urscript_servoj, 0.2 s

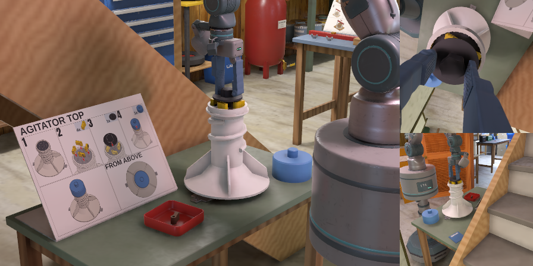R joints -14 28 110 0 41 85, 523 120 295, 0 0 -100, 94 33 0, 47. Torso joints 255. Base. Camera -925 1053 778, 81 -48 -34, -51 -86 0
servoj([-0.2412, 0.4924, 1.9277, -0.0067, 0.7176, 1.4834])
rq_move(121)
set_torso([0.255])
set_base([0.000, 0.000, 0.0000])

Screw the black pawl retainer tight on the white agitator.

servoj([-0.2590, 0.4833, 1.9452, 0.0055, 0.7039, 0.9596])
set_base([0.000, 0.000, -0.0001])
